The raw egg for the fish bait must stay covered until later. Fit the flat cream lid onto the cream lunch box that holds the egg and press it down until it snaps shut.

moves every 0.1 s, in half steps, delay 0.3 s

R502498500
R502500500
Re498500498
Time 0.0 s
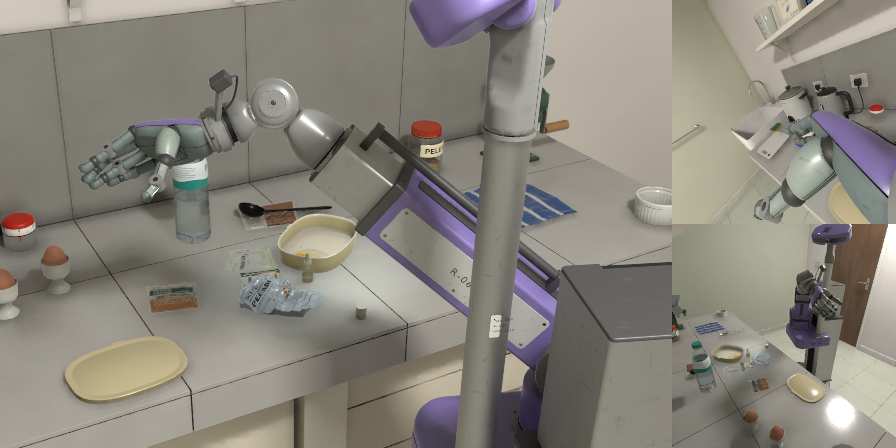C528 R432635528449545427418500557093t515490622i521603619m504605623r487605619l472601598e502631546

Re498500498
Re500498500
Re500498500
Re500496500
Re502494500
Re502496500
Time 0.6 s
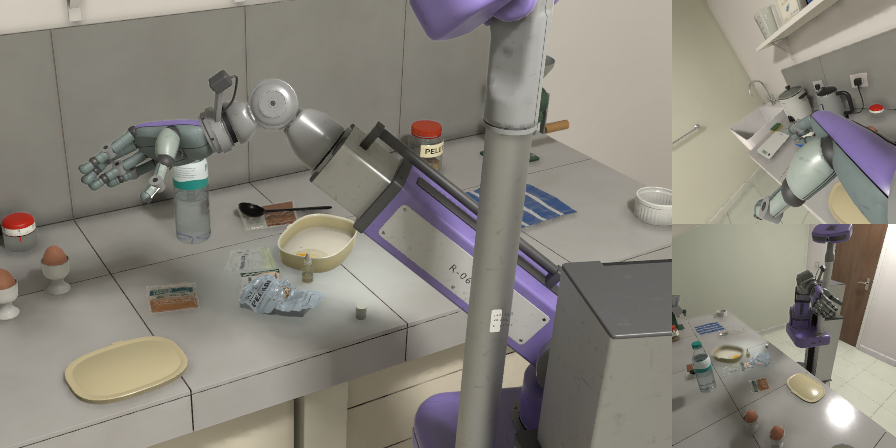C528 R432636528449545427418500557093t515490622i521603619m504605623r487605619l472601598e502630546

Re500498500
Re500496500
Re500494498
Re502494500
Re500496500
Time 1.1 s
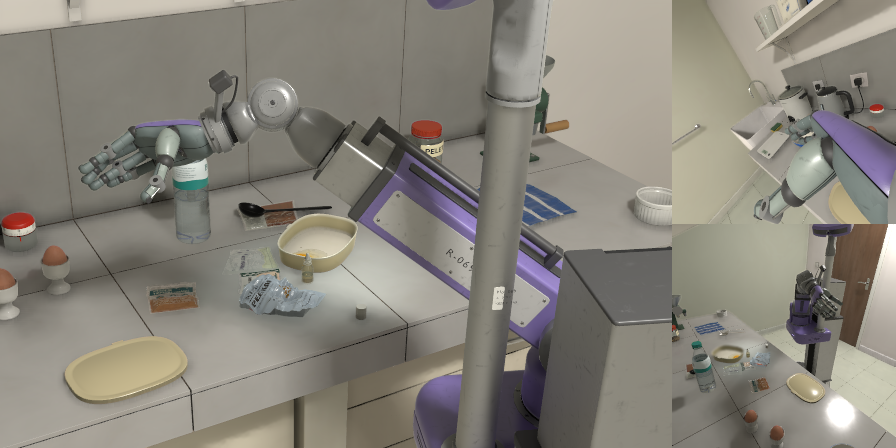C528 R432635528449544426418500557093t515490622i521603619m504605623r487605619l472601598e502630546

Re500494500
Re502492500
Re500494498
Re502494498
Re500496500
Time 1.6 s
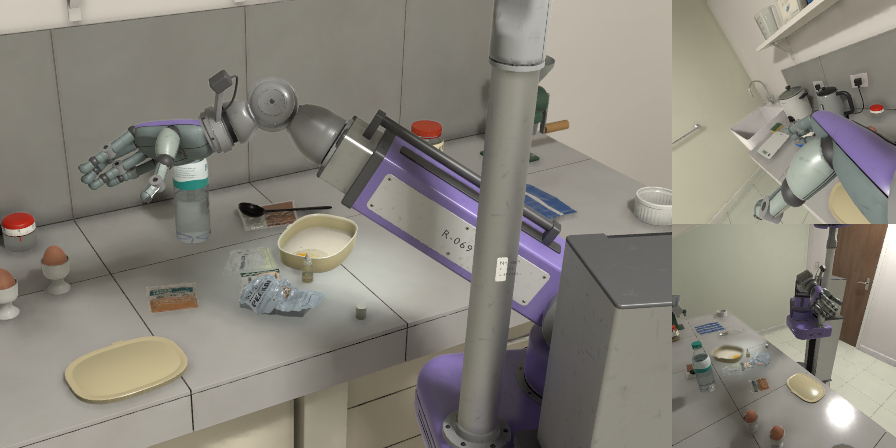C528 R432635528449545426418500557093t515490622i521603619m504605623r487605619l472601598e503628545

R502496502
hold
hold
hold
Rt500499500i500504498m500505499r500499500l500499501
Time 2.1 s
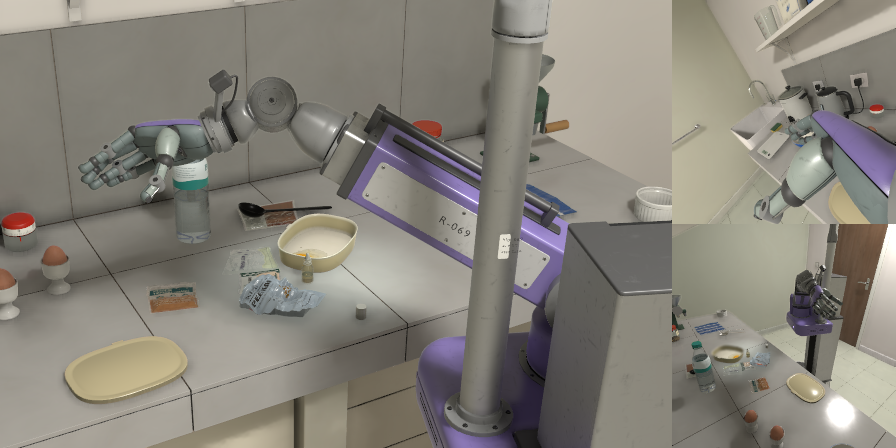C528 R432635528449545426418500557093t515490622i521603619m504605623r487605619l472601598e504627545

Rt502495498i502509496m500517494r499499500l500491505
Rt503491496i502507497m500517494r499487503l497489506
Rt503491496i502507497m500517493r497482504l496486506
Ri501507496m500514492r497482503l497485505
Ri501508495m500512493r499482501l498485504
Ri501507496m500509495r501483500l500485502
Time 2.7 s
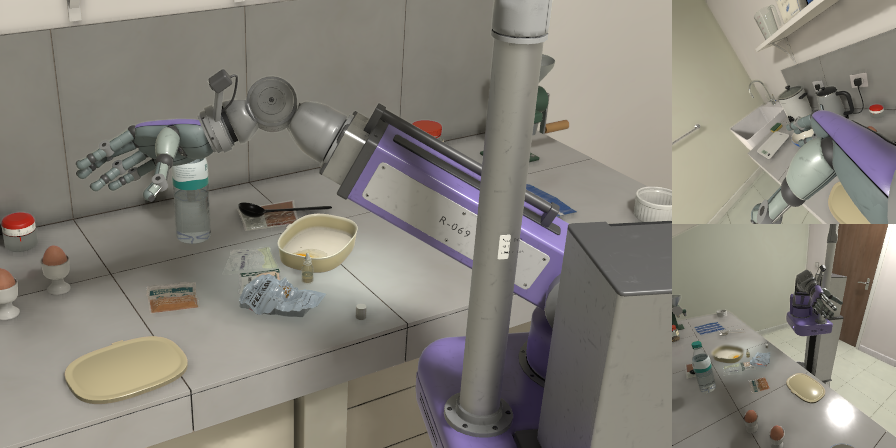C528 R432635528449545427418500557093t517484619i523611616m504621618r486598621l470592603e504627545

Ri501506496r502483499l502486501
Ri501506496m500504498r502483497l504486500
Ri501506495r502483496l505487499
Ri501506495r502484495l505487498
Ri500506495r502484494l505487497
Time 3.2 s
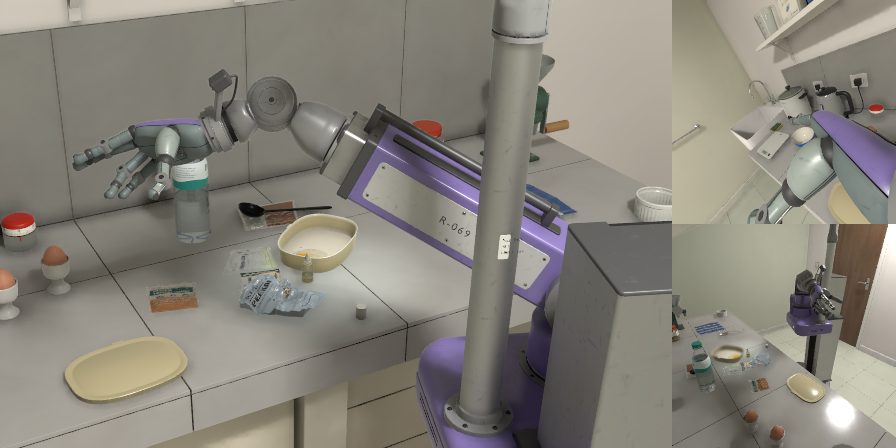C528 R432635528449545427418500557093t518480618i524622610m504637609r486570623l469569608e504627545

Ri500506494r502485493l505488496
Ri501508492r502486492l505488495
Ri501506494r502486491l505489495
R504496501r502487490l504492495
Rr501490491l503495496
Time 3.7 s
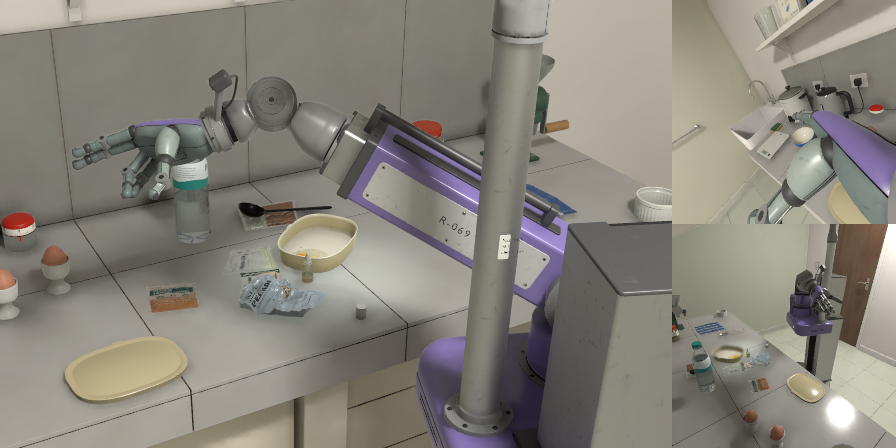C528 R432635528449545427418500557093t518480618i525631602m504639608r489544614l476548604e504627545

Rr501494493
Rr501496494l503498497
Rr501497495l503498497
Rr500498495l503498497
R502500502502500498500r500498495l502497496
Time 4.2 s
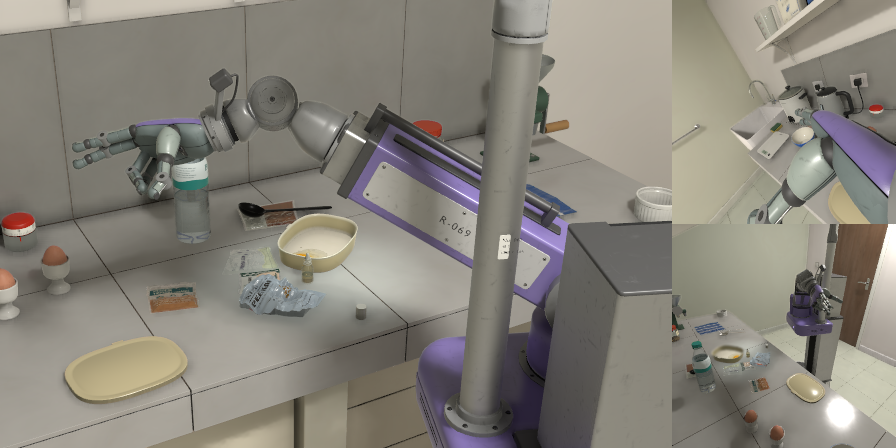C528 R432635528449545427418500557093t518480618i526637597m504639608r491528601l480538598e504626545

R501504506507500491500r500499495l502498496
R496510512514500484500r500499495l503498496
R494518515519500476500r500499495l503498496
R492526517524500471500r500499495l503497495
R491532519526500469500r500499495l503497495
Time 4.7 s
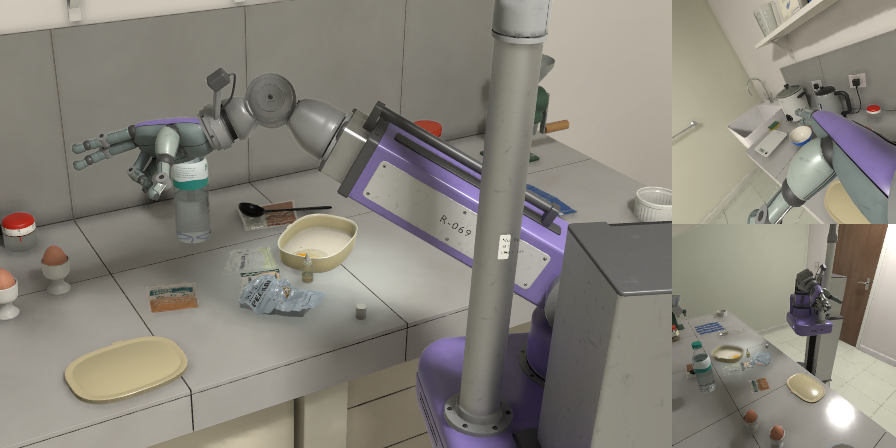C528 R432636529451549428418501557093t518480618i526637597m504639608r492525593l480534593e503626545

R491538519526500469500r500500495l503498495
R491540519526502469500r500500495l503498495
R492544517526502469500r500500495l503499496
R492546517526502469500r500501495l502499495
R490550517526502469500r499501495l502499495
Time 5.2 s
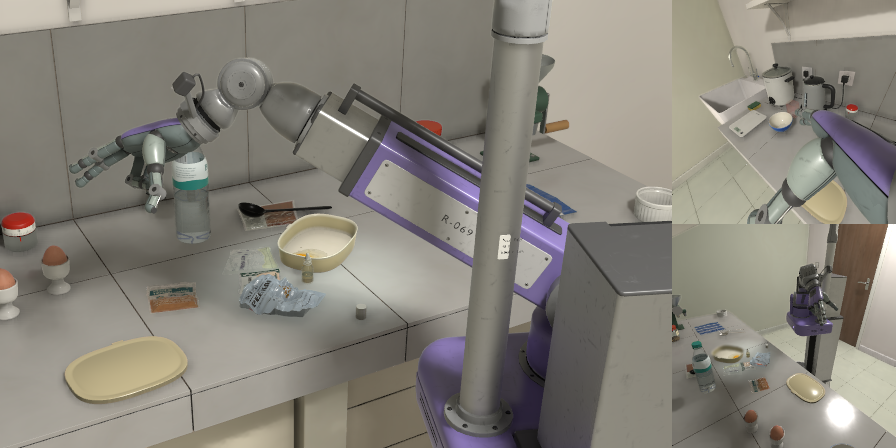C528 R430645534466573441419509558093t518480618i526636597m504639608r492523584l481531587e495620545

R490552517526502469500r499501496l502499495
R490556517526502469500r499501495l503499495
R490558517528504470500r500501495l503499495
R490560517528504472500r500502495l502499495
R490562517528504472500r500502496l502500495
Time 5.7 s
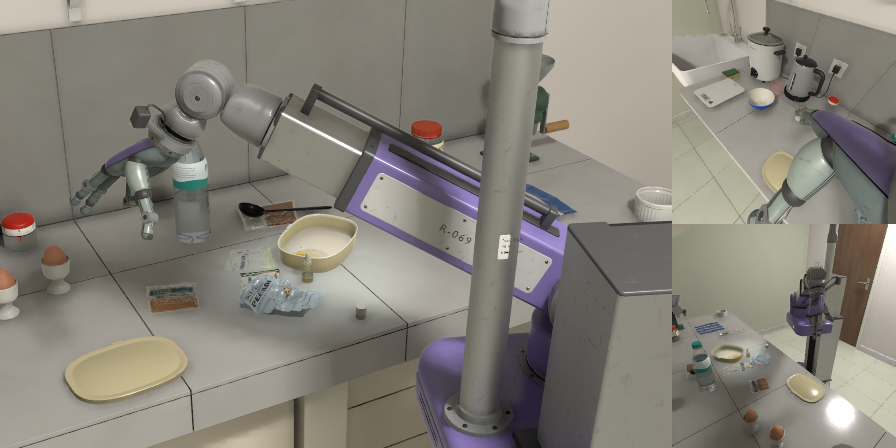C528 R428658538486590459424517563093t518480618i526636597m504639608r492524575l482529581e483619541

R490566517528504472500l502500495
R490568517530504474500l502500495
R490570517530504474500l501500495
R490570515530506474500l501500495
R490572515530506474500l501500495
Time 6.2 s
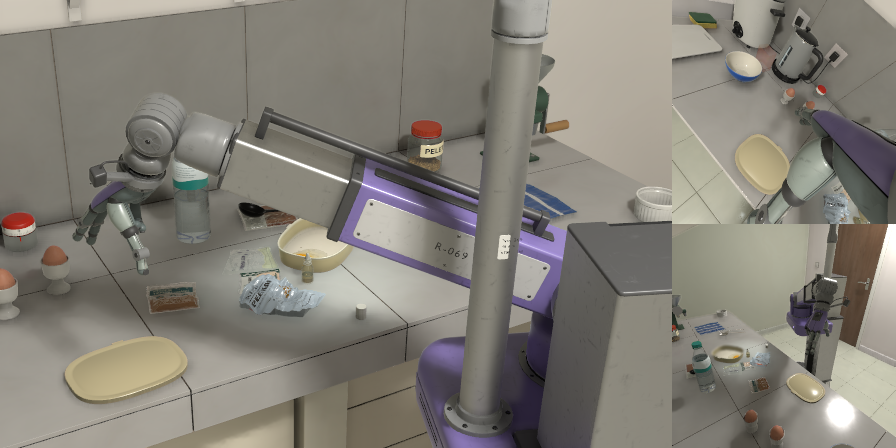C528 R426675543509598482431519570093t518480618i526636597m504639608r492526567l483528574e469627535

R490574517530506476500l502501495
R491578519532506476500l501501495
R490580517532506476500l501501496
R492574515529506480500
R492560513524506485500
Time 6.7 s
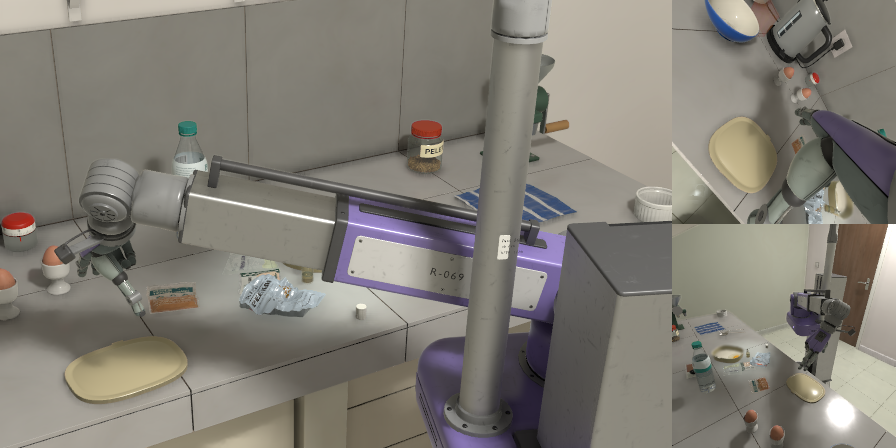C528 R424693548530595506438515577093t518480618i526636597m504639608r492526567l482528568e455642527

R497540508517504490500
R499518504
hold
hold
R500516502
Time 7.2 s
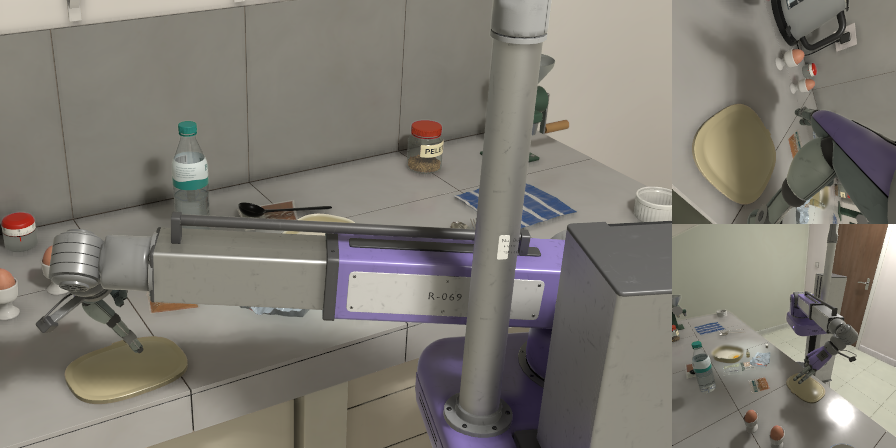C528 R422708552544587524443506582093t518480618i526636597m504639608r492526568l482529565e444661520

R500536502500500498500
R498556500
R498566500500502498500
R498574500500502498500
R500572500500502498500
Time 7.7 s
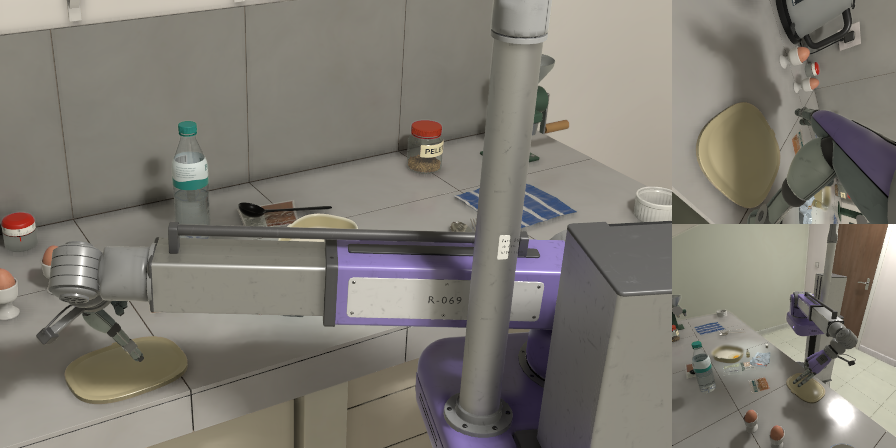C528 R422713552545586524443507582093t518480618i526636597m504639608r492526568l482529565e443665520

R500552500
R502528500
R502514500
R502508500
Rt502501500
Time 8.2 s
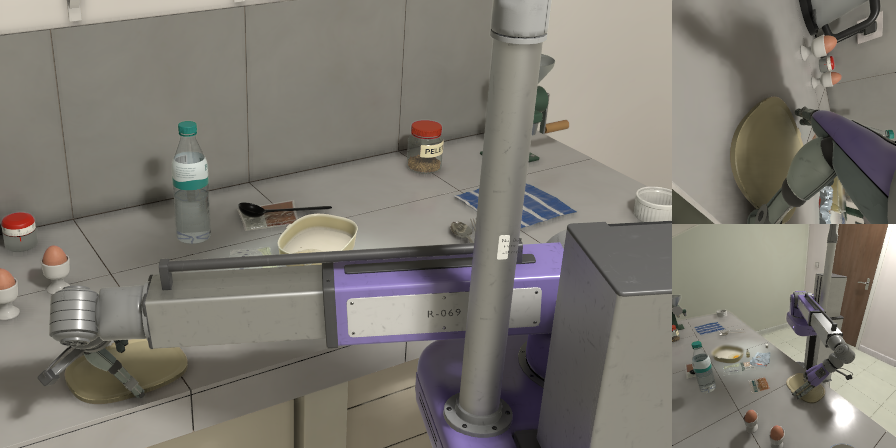C528 R421729552547585524445507583093t518480618i526636597m504639608r492526568l482529565e441679520

R502504502500500500500t502502501
R502502502t502502501
Rt502503501
hold
R501500504t502504501i500501499
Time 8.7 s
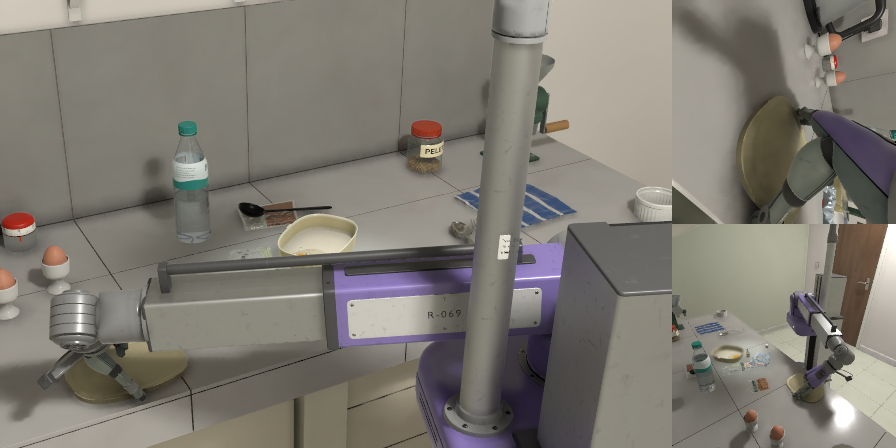C528 R421730551547585523445508583093t516480618i526637597m504639608r492526568l482529565e441681520

R499500508t502504501
R499500510t502504501i501501498
R499500506i500501499
Rt502503502i500499501
hold
Rt502502502
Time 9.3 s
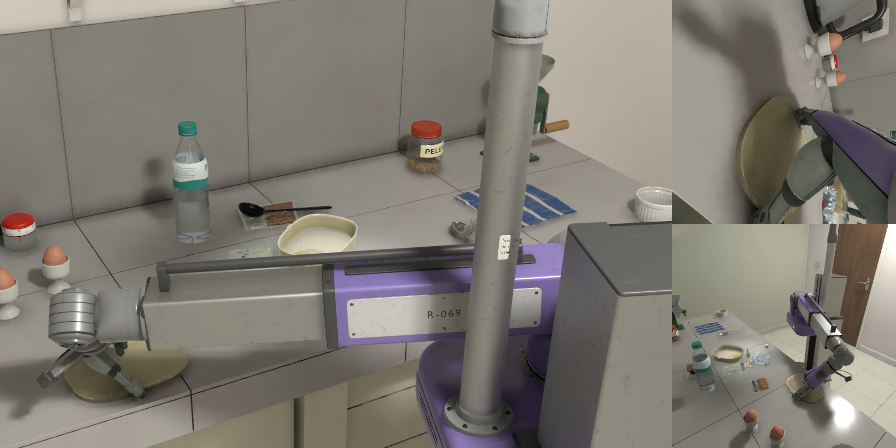C528 R421730552547585523445509583093t515481618i526638595m504639608r492526568l482529565e440681521

Rt502501500i499497503m500496503
Rt502500500i498499502m500495504
Ri497499502m500495504
Rt502501500i496499502m500495504
Rm500495504
Ri500497503
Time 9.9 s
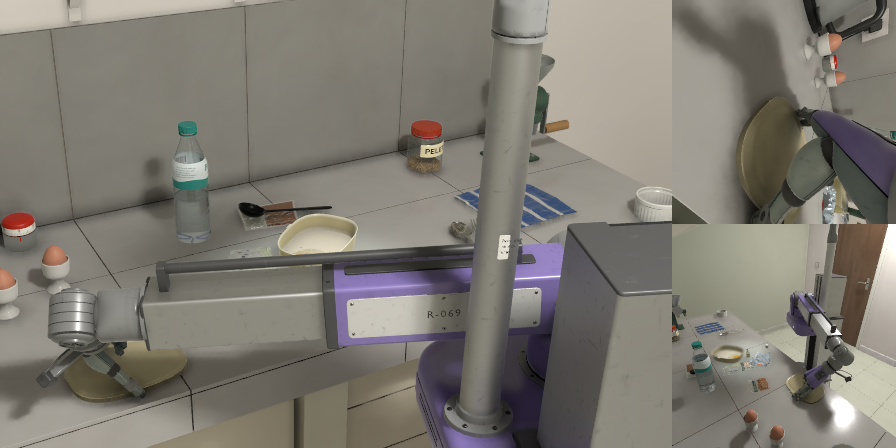C528 R421730552547585523445508583093t514481618i525636598m504635611r492526568l482529565e440681521

Rt502502500
Ri501497503
Ri502498502
R502500502
hold
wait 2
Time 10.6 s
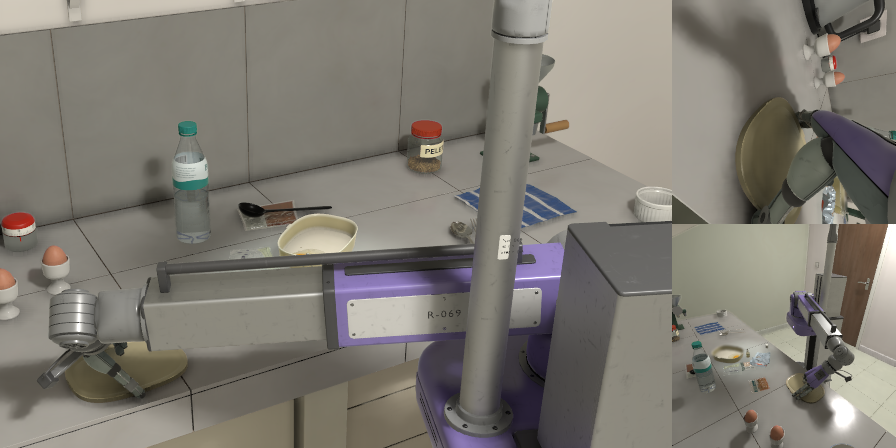C528 R421730552547585524445507583093t515481618i523633600m503633613r492526568l482529565e440681520

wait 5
R502498500
hold
hold
R502496502
hold
R502494500
R502492500t504499500
R502488500t503499500
R502484502
R502476502m500498501
R502466500t499499500
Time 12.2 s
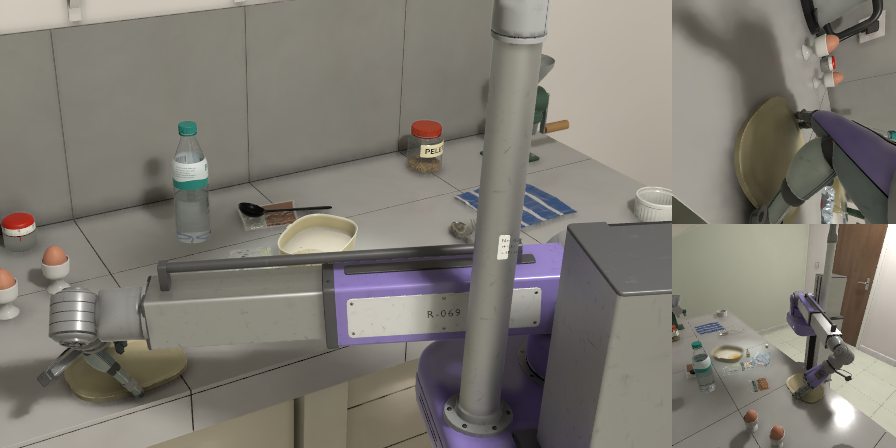C528 R421729552547585524445507583093t517481618i524633601m503632614r492526568l482529565e441680521

R502458500t499500500
R502454500
R502468502t499500500
hold
R500496500
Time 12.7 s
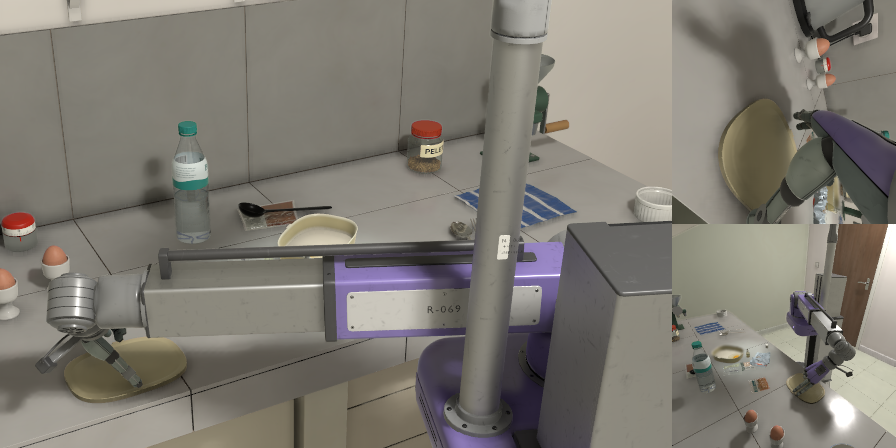C528 R421723553547585523445508583093t519480618i524632602m503629616r492526568l482529565e441675521

hold
hold
hold
R504508499500504500500
R505518497500508500500
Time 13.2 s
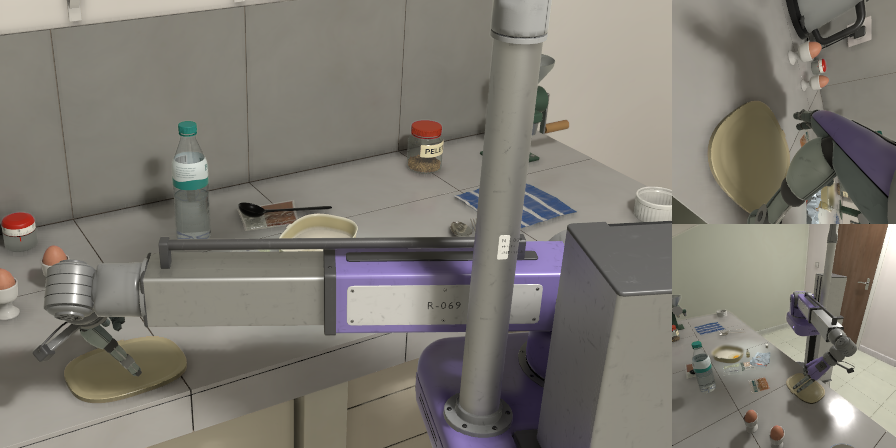C528 R421719552547585523445508583093t518480618i524632602m503629616r492526568l482529565e441671521

R502524498
R502522500
R502514500
hold
hold
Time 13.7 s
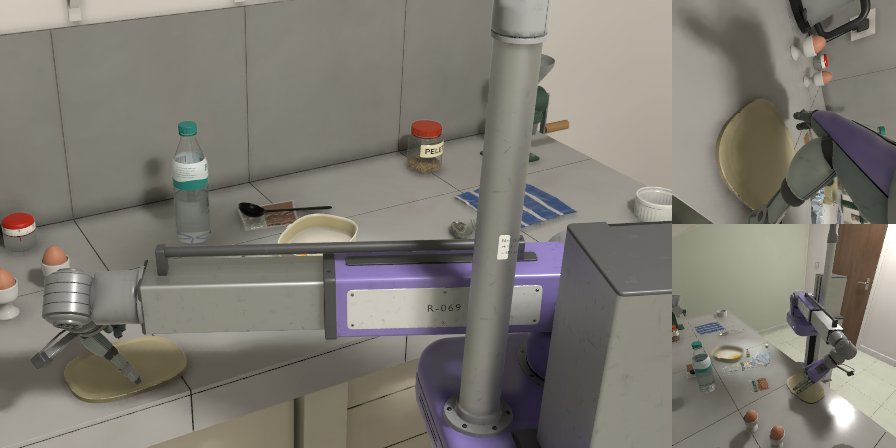C528 R421722552548585522448507585093t518480618i524632602m503629616r492526568l482529565e440674520

hold
Ri502506493m501511491
hold
Ri502505494m501510492
hold
hold
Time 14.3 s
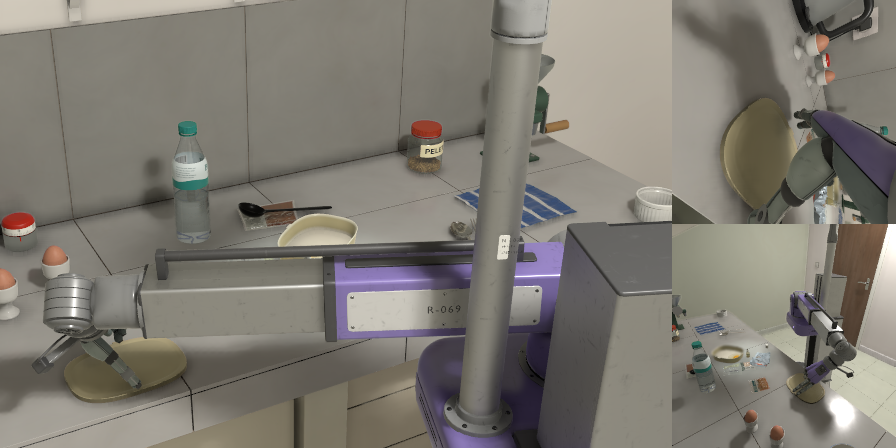C528 R421724552548585522448508585093t518480618i525635599m504635611r492526568l482529565e440676520

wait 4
R500510500500502502500i500499501
R500520500
R500524502
R502522502
R502516502i500499501
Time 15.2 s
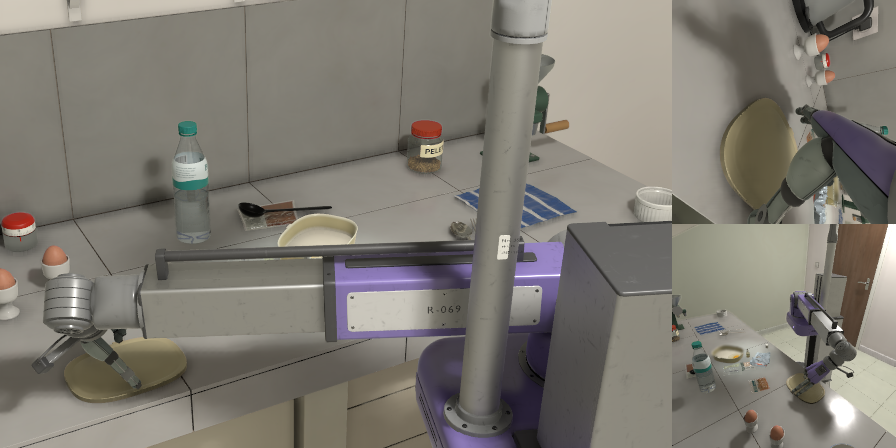C528 R421724552547585522448507585093t518480618i526638595m504641606r492526568l482529565e440676520

R500512502
R499506504
R499504506
R499502506t502501500
hold
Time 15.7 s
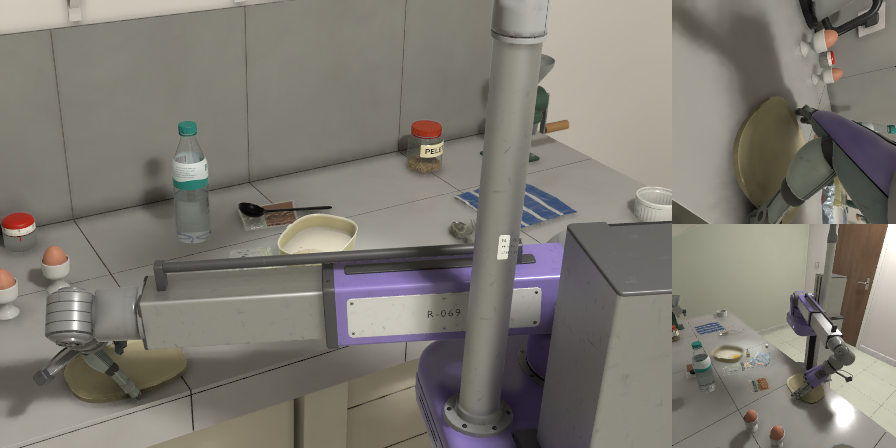C528 R421730552547586521448507585093t518480618i526636596m504641606r492526568l482529565e439680520

Rt502502501
Rt502502501
Rt502503501
Ri498499502m499495504
Rt502504501i497499502
Rm499495504
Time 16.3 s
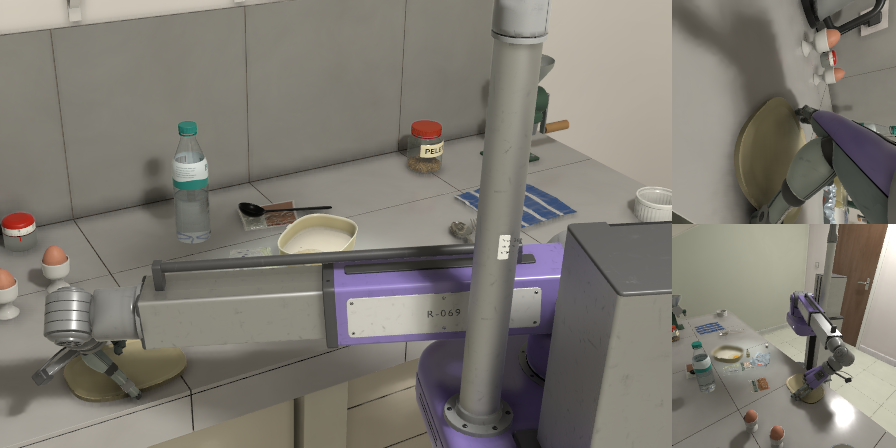C528 R420730553547586521448508585093t516480618i526636596m504641606r492526568l482529565e439681521

Ri499498502m500495504
Rm500495504
Ri500498502m500495504
Rt502502501m500495503
Ri500498502
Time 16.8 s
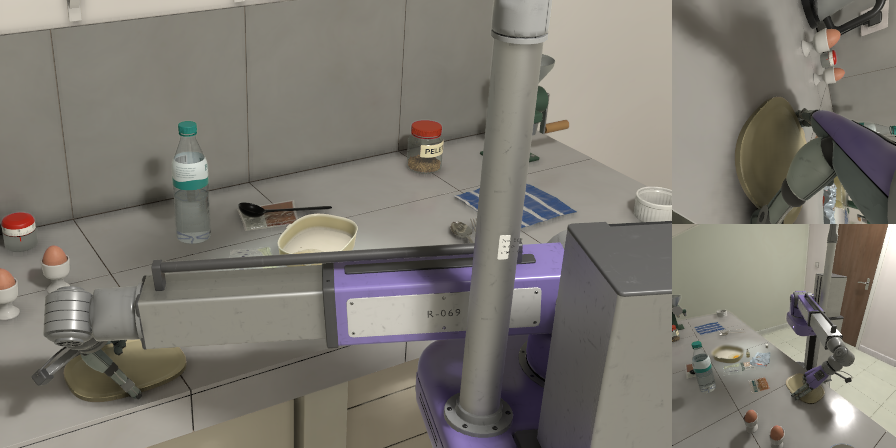C528 R420730553548586521448508585093t516481618i523635599m504634611r492526568l482529565e439681521

Rm501496503
Rt502501501
hold
hold
R504498501
Rt502501500i499499501
R502498500
R502498500
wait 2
Rt502500500i501496503m500495503
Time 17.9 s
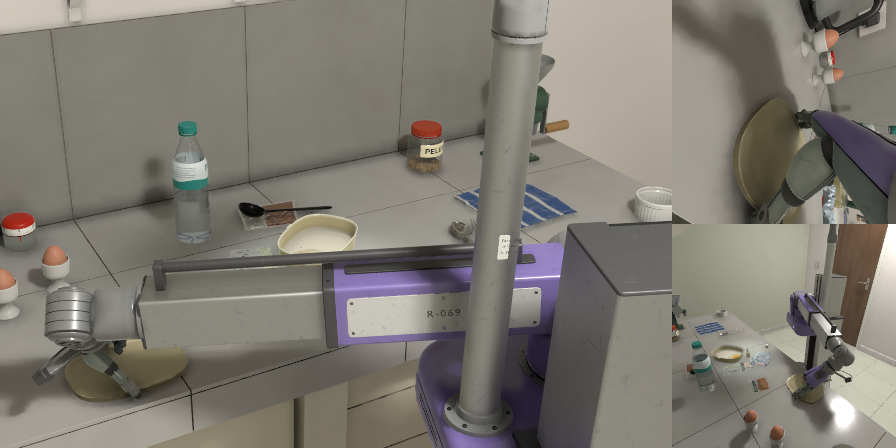C528 R420730553547586521448507585093t517480618i523632601m504631614r492526568l482529565e439681521

Ri501498502
hold
Rt502501500i501498501
Rt502502500i501498502
hold
Rt502503500
hold
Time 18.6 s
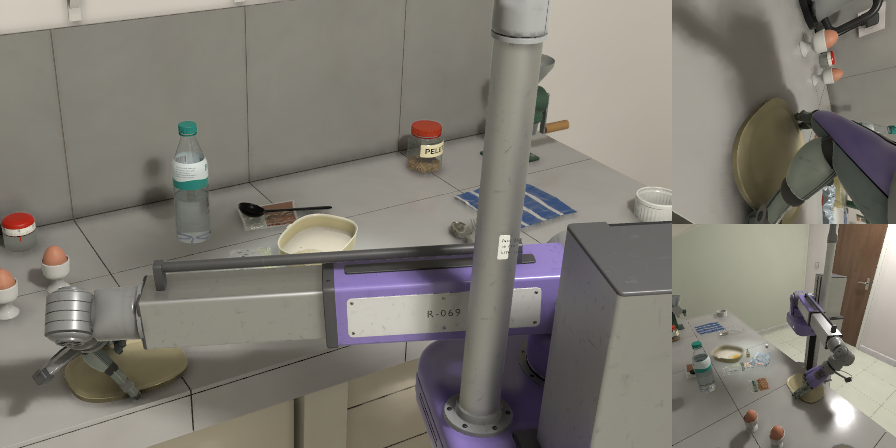C528 R420730553547586521448507585093t519480618i523630603m503630615r492526568l482529565e439680521

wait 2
R502500502
R502498502
R502496502
R502494500
R502490500
R502486500
R502476502t495499500
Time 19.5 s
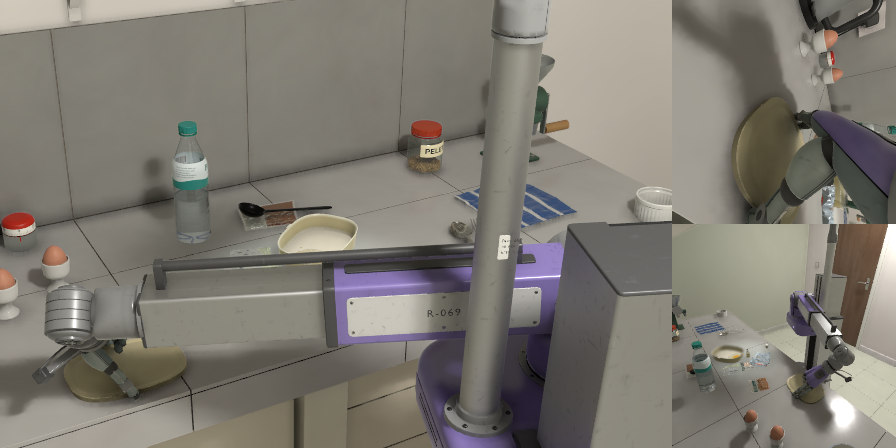C528 R420729553547586521448507585093t521481618i523631603m503630615r492526568l482529565e439680521

R502466502t496500501m500497502
R502456500t497499501i500499501
R502454500t500499500
R502468500
hold
